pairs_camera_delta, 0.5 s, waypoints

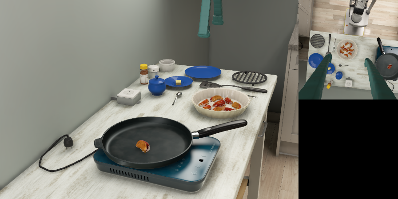R 254 -292 1545, 4 91 41, -40 39 -83, 190. Camera 1646, -4 -91 -41

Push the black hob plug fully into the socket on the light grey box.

position x=-35 y=+19 z=-14 grip=-40
